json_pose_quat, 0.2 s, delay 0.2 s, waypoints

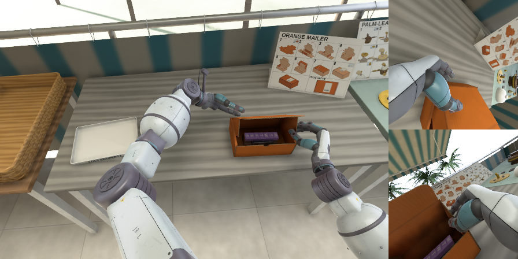R 677 -127 902, 83 44 -35, 53 -81 25, 6, tips 21 45 153, 30 74 154, 6 69 153. L 807 71 904, -39 -89 -23, -66 10 75, 78, tips 21 -9 154, 30 -107 155, 5 -107 154. Base. Camera 167 278 1590, 63 -1 -78, -7 -100 -4
{"right": {"position": [0.677, -0.127, 0.902], "rotation": [0.062, -0.764, -0.301, -0.567], "gripper": 0.006, "thumb": [0.021, 0.045, 0.153], "index": [0.030, 0.074, 0.154], "middle": [0.006, 0.069, 0.153]}, "left": {"position": [0.807, 0.071, 0.904], "rotation": [0.615, 0.667, -0.413, 0.085], "gripper": 0.078, "thumb": [0.021, -0.009, 0.154], "index": [0.030, -0.107, 0.155], "middle": [0.005, -0.107, 0.154]}, "base": [0.000, 0.000, 0.000]}

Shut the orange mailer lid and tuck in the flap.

{"right": {"rotation": [0.064, -0.766, -0.302, -0.563], "gripper": 0.000, "thumb": [0.020, 0.052, 0.150], "index": [0.030, 0.066, 0.152]}, "left": {"position": [0.797, 0.038, 0.896], "rotation": [0.607, 0.666, -0.424, 0.095], "thumb": [0.021, -0.008, 0.154]}}
